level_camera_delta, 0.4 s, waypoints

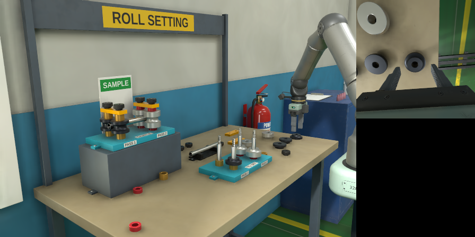R 561 369 1487, 0 100 0, 67 0 74, 69. Base. Camera 1272, -1 20 98, 100 3 0

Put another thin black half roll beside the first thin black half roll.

R498537500500500500500 B500500500
